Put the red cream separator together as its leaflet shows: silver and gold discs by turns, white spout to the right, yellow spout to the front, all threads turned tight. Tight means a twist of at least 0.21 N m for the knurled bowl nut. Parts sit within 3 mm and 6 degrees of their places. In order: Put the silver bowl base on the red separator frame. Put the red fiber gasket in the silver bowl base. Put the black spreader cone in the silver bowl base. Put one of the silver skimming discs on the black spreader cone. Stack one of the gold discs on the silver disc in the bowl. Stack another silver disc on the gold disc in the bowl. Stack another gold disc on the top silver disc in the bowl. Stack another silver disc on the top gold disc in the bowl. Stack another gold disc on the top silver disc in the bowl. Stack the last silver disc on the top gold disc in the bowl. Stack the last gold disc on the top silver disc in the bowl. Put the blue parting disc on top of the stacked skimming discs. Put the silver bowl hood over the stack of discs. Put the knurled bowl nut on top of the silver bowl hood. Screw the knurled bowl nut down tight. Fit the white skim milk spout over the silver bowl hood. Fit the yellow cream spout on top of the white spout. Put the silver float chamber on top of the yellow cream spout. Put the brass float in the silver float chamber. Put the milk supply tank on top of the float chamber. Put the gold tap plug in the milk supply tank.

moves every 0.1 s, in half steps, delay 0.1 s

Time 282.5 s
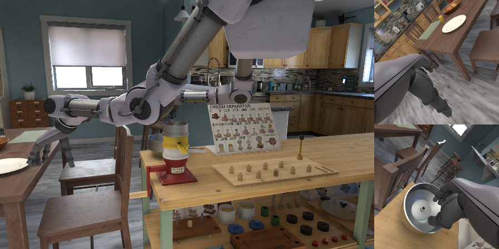C510 R471564585500600499472501596040t515519625i523574626m505574625r489540566l473537559e553514526 L388571457500600500597500477096t515512623i526395624m505394625r484394622l460398603e476512401

R489550542
R494532519
hold
R498506498
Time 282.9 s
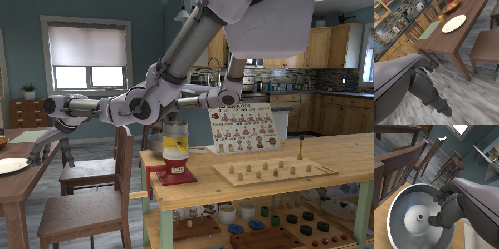C510 R469574596500600499472501596040t515519625i523574626m505574625r489540566l473537559e542516525 L388571457500600500597500477096t515512623i526395624m505394625r484394622l460398603e476512401

hold
hold
R500510500
R502524500
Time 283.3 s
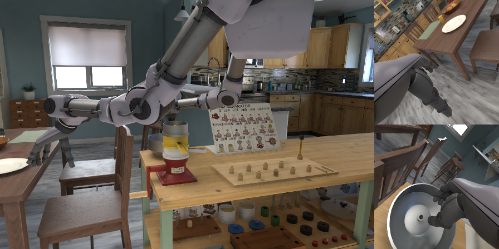C510 R469575596500600500471500596040t515519625i523574626m505574625r489540566l473537559e542516525 L388571457500600500597500477096t515512623i526395624m505394625r484394622l460398603e476512401

R502548498
R500570500
R500584498
R500584498
